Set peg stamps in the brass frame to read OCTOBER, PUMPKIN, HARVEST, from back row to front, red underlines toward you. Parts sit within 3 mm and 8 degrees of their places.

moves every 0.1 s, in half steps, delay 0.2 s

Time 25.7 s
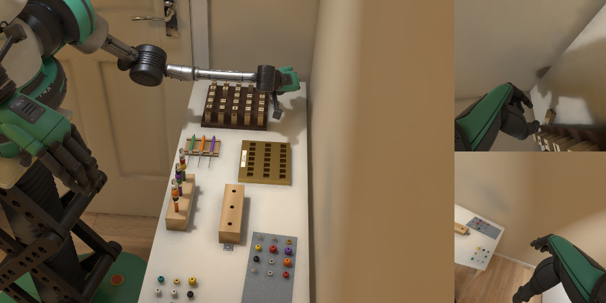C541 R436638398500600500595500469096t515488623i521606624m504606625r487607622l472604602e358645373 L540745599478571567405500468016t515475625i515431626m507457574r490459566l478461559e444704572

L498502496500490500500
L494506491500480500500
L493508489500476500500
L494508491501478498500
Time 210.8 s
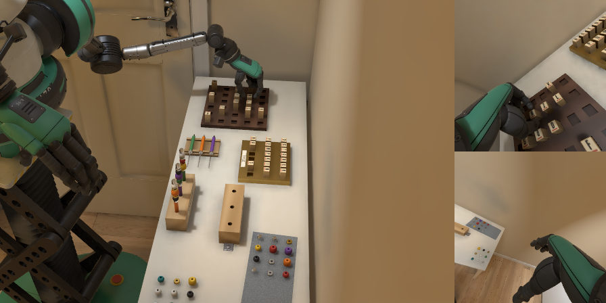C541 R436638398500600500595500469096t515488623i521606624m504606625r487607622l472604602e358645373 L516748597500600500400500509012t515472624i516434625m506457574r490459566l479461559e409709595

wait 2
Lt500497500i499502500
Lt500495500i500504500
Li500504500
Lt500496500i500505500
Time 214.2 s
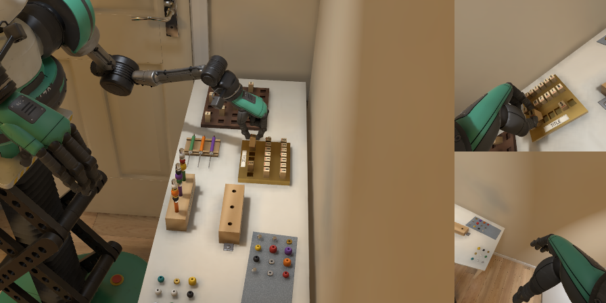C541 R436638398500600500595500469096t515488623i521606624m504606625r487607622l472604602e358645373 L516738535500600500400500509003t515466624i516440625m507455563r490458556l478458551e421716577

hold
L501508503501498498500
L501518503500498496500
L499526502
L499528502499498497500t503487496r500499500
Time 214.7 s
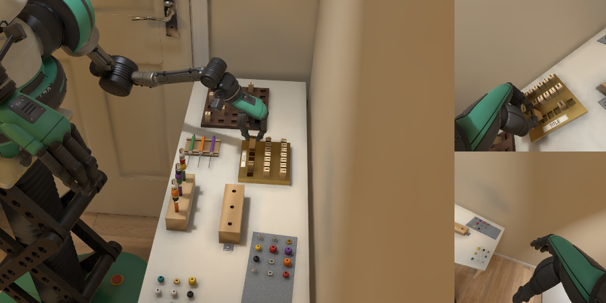C541 R436638398500600500595500469096t515488623i521606624m504606625r487607622l472604602e358645373 L516740535502600500400501508003t515466624i516440625m507455563r490458556l478458551e420716577

L500524500
L500520500
L500516500
L500514500
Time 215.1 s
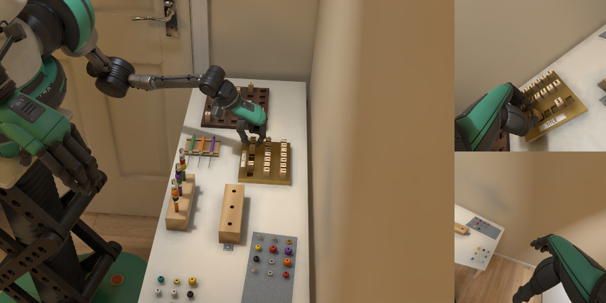C541 R436638398500600500595500469096t515488623i521606624m504606625r487607622l472604602e358645373 L516745535503600500400503507003t516466624i516440625m507455563r490457556l478458551e418717577

L500508500
hold
L500500500
hold
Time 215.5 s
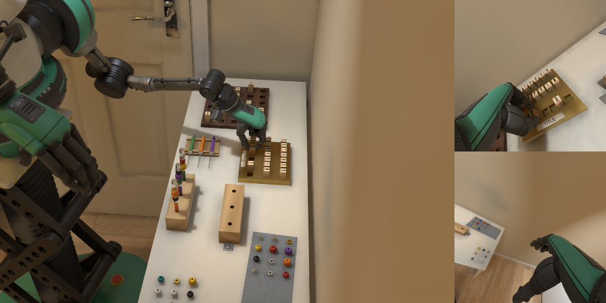C541 R436638398500600500595500469096t515488623i521606624m504606625r487607622l472604602e358645373 L516747535503600500400503507003t516466624i516440625m507455563r490457556l478458551e417717577

Lt501490497i501510497
L500502500t500497499i500503499
L500506500t500501500i500499500
L500508500t500501500i500499500
L500506500t500502500i500498500
Lt500502500i500498500
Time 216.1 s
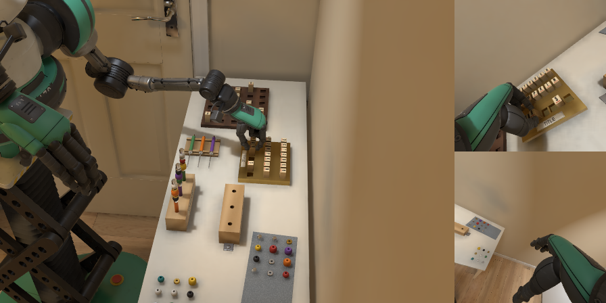C541 R436638398500600500595500469096t515488623i521606624m504606625r487607622l472604602e358645373 L516747535503600500400503507006t516467624i516439626m507455563r490457556l478458551e417717577

Lt500505500i500495500m500500502r500501501l500501501
L500498500m500502504r500501502l501503503
L500494500t499503500i499497500m500502507r500502506l500501504
L500482500501500503500t499502500m500501507r500501504l501501503
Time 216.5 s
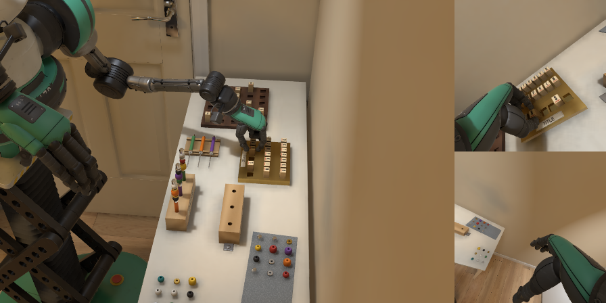C541 R436638398500600500595500469096t515488623i521606624m504606625r487607622l472604602e358645373 L516748535503600500400503507011t516471624i516435626m507455564r490458556l478459551e417717577

L501470503501500506500m500500503r500503504l501500506
L503460514m500500502r500502503
L507456530m500500502r500501503
L512464560
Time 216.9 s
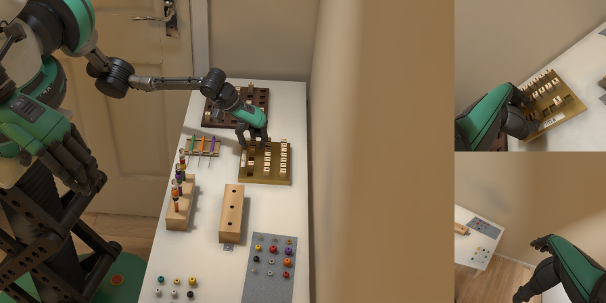C541 R436638398500600500595500469096t515488623i521606624m504606625r487607622l472604602e358645373 L516744536500600500400500507013t515473624i515433626m507457570r490460562l479461557e419716577

L515476585500502500500m500500502r500499501l500500501
L517490601m500499502r500499501
L519496604500502500500r500499501
L519500604500502500500r500500501
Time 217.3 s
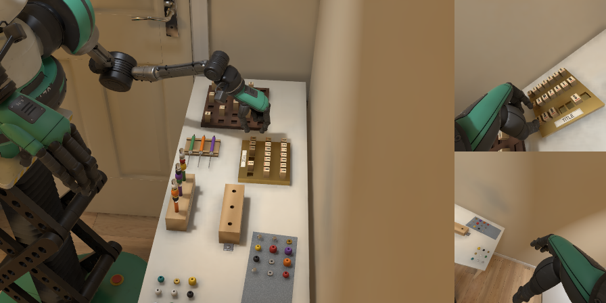C541 R436638398500600500595500469096t515488623i521606624m504606625r487607622l472604602e358645373 L519738549500600500400500508013t515474624i515433626m507458573r490460564l479461559e419713584

L519502602r500500501
L515508592
L513514577
L509518550
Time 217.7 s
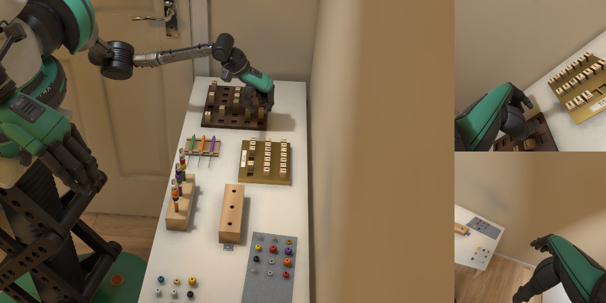C541 R436638398500600500595500469096t515488623i521606624m504606625r487607622l472604602e358645373 L523738570500600500400500509014t515474624i515433626m507457574r490460566l479461560e418709592

L505520527
hold
L499504502
L500500500
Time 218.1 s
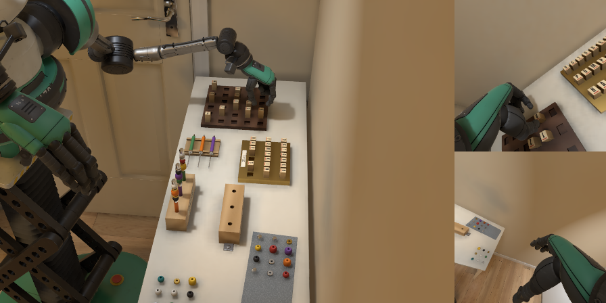C541 R436638398500600500595500469096t515488623i521606624m504606625r487607622l472604602e358645373 L525742579500600500400500509014t515474624i515433626m507457574r490460566l479461560e418708593

hold
hold
L498508499500502500500
L498514499
L499520502
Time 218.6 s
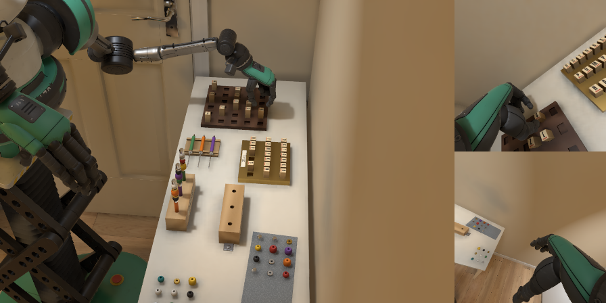C541 R436638398500600500595500469096t515488623i521606624m504606625r487607622l472604602e358645373 L525742579500600500400500509014t515474624i515433626m507457574r490460566l479461560e418708593

L499518502
L500518500
L500512500
L500508500
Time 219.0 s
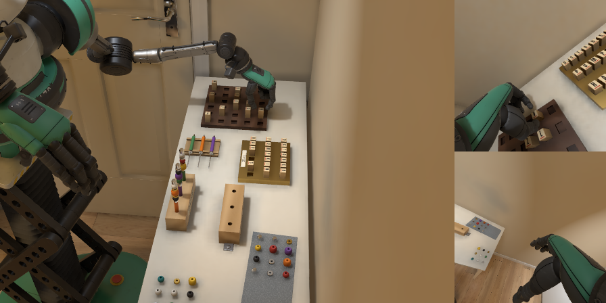C541 R436638398500600500595500469096t515488623i521606624m504606625r487607622l472604602e358645373 L524746580500600500400500510014t515474624i515433626m507457574r490460566l479461560e417709592

L500504500
hold
hold
L500500500
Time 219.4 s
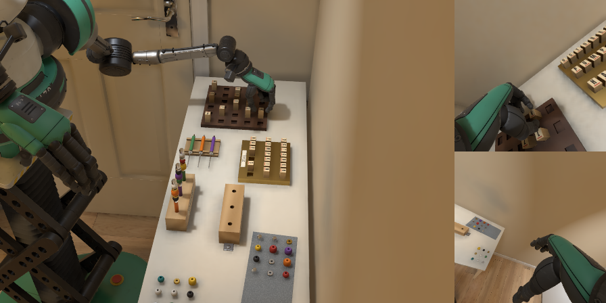C541 R436638398500600500595500469096t515488623i521606624m504606625r487607622l472604602e358645373 L524748579500600500400500510014t515474624i515433626m507457574r490460566l479461560e417709592

hold
Lt500498500i500503500
Lt500496500i500505500
Li500506500
Lt500496500i501506500
Lt500497500i501506500
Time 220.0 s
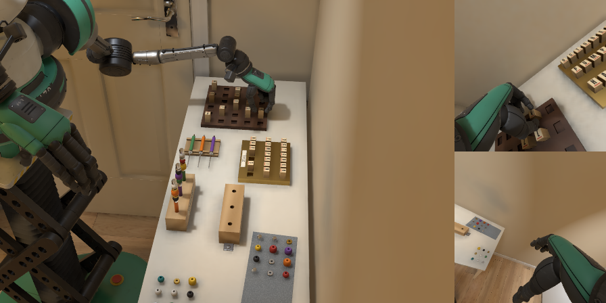C541 R436638398500600500595500469096t515488623i521606624m504606625r487607622l472604602e358645373 L524748579500600500400500510009t515471624i515437626m507457574r490460566l479461560e417709592

Lt500497500i501506500
Lt500499500i500504499
Lt500493498i501508497m500500498r500499499l500500499
Lt501487496i502513495m500500497r500500497l501500497
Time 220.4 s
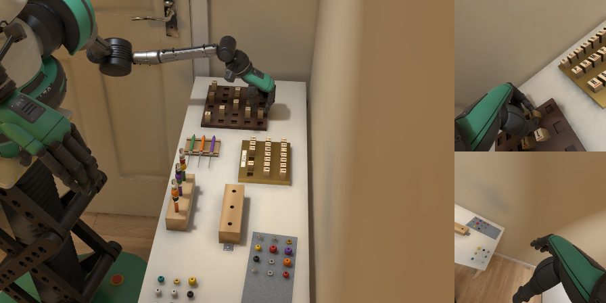C541 R436638398500600500595500469096t515488623i521606624m504606625r487607622l472604602e358645373 L525748579500600500400500510006t515469625i516441626m507457574r490460566l479461560e417709592

Lt501485495i502513495m500500497
L500498500t501485496i502514495m500500497r500500497
L500490500m500500497r500500497l501500497
L500478500m500500497
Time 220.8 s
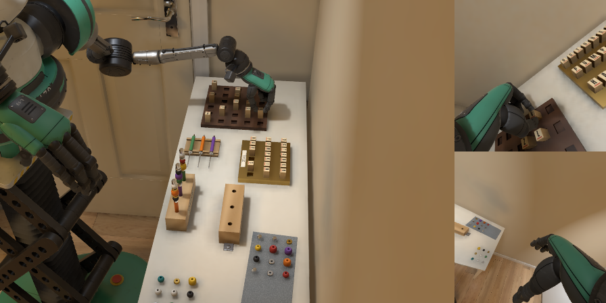C541 R436638398500600500595500469096t515488623i521606624m504606625r487607622l472604602e358645373 L524748579500600500400500510004t515468624i516442626m507456571r490460563l479461557e417709592

L500456500m500500497r500500497
L498440496m500500497r500499497l500500498
L495440478
L492454452m500500497r500499498l500499498
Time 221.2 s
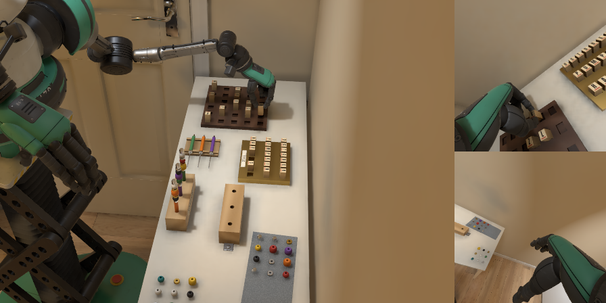C541 R436638398500600500595500469096t515488623i521606624m504606625r487607622l472604602e358645373 L524740579500600500400500510004t515468624i516442626m507456567r490460559l479461554e418708593

L487470423
L484484402m500499497r499499498
L481494391
L482500389l500499499
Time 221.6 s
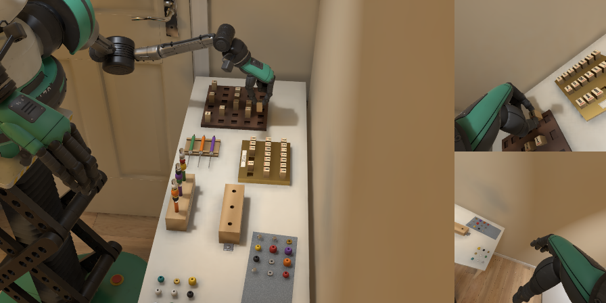C541 R436638398500600500595500469096t515488623i521606624m504606625r487607622l472604602e358645373 L522733565500600500400500510004t515468624i516442626m507456564r490459557l479460552e420709591

L480502388499500502500
L480504393r500498499l500499499
L484508402
L487516416
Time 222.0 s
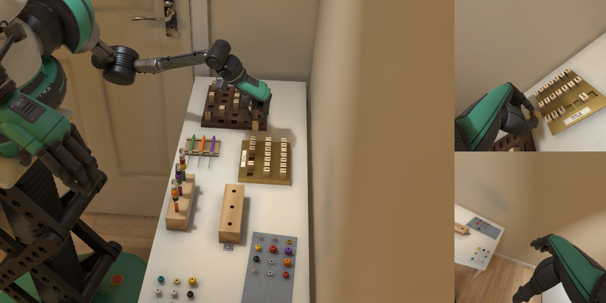C541 R436638398500600500595500469096t515488623i521606624m504606625r487607622l472604602e358645373 L518733543500600500400500509004t515468624i516442626m507455563r490458556l478459551e422713583

L490522444
L495522471
L496514491
hold
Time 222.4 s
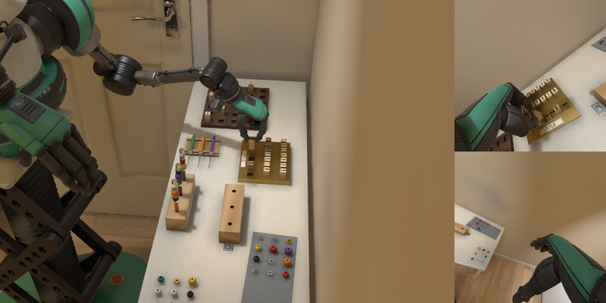C541 R436638398500600500595500469096t515488623i521606624m504606625r487607622l472604602e358645373 L516737530500600500400500509004t515468624i516442626m507455563r490457556l478458551e423715577

hold
hold
L502508501500498500500
L503518499
L503526499
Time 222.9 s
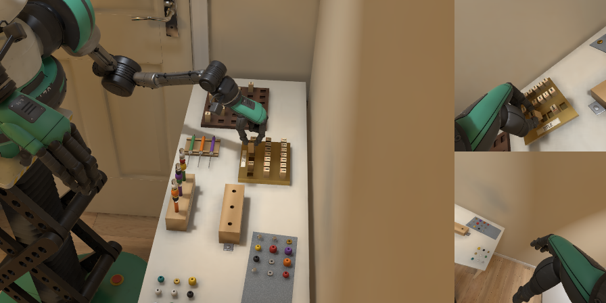C541 R436638398500600500595500469096t515488623i521606624m504606625r487607622l472604602e358645373 L516738530500600500400500509004t515468624i516442626m507455563r490457556l478458551e423715576

L500526500
L499524502
L499522502
L500518500
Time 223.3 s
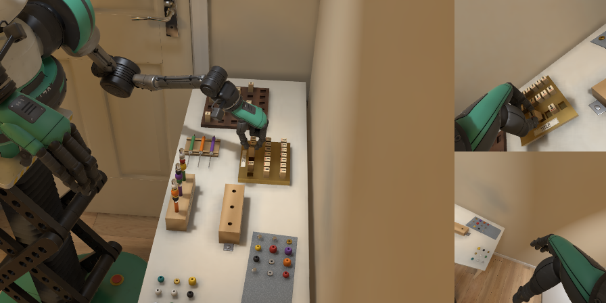C541 R436638398500600500595500469096t515488623i521606624m504606625r487607622l472604602e358645373 L516743530500600500400500509004t515468624i516442626m507455563r490457556l478458551e421716576

L500514500
hold
L500502500
hold
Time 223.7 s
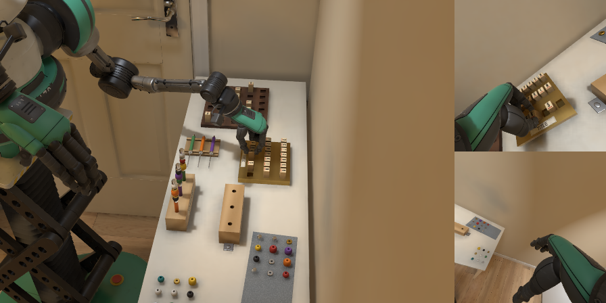C541 R436638398500600500595500469096t515488623i521606624m504606625r487607622l472604602e358645373 L516746530500600500400500509004t515468624i516442626m507455563r490457556l478458551e420716576

hold
L500502500t501493498i501507498
L500506500t501500500i500501500
L500508500t500501500i500499500
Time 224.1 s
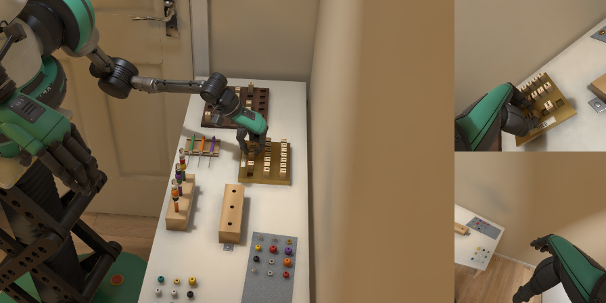C541 R436638398500600500595500469096t515488623i521606624m504606625r487607622l472604602e358645373 L516746530500600500400500509004t515468624i516442626m507455563r490457556l478458551e420716576

L500506500t500502500i500499500
Lt500502500i500498500
Lt500502500i500497500
L500498500t500503500i499494499m500501504r500502504l500501503
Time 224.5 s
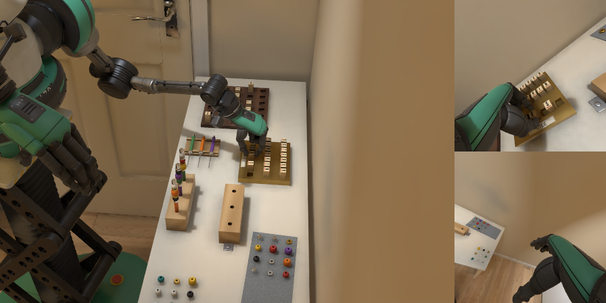C541 R436638398500600500595500469096t515488623i521606624m504606625r487607622l472604602e358645373 L516748530500600500400500509008t515470624i516440626m507455563r490457556l478458551e420717576

L500494500t500501500r500501503
L500482500i500497500m499501508r500502507l501502506
L501468503500498500500i500499500m499500505r500500504
L501454517500494500500m499499504r500500504l500500503
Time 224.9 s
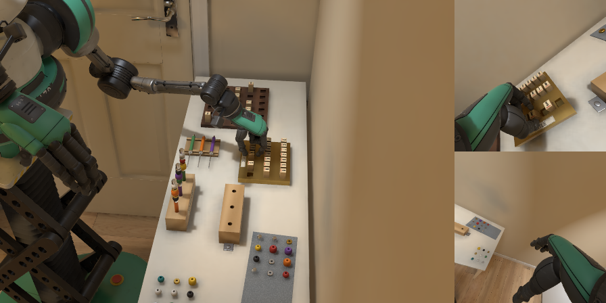C541 R436638398500600500595500469096t515488623i521606624m504606625r487607622l472604602e358645373 L516747530500600500400500509012t515472624i515435625m507456566r490458559l478459554e420717576

L500446538500488500500m500500502r500500502l500500502
L501454574500476500500m500500502r500500502l500500502
L502470603500464500500m500500502
L503484615500452500500m500500502r500500502
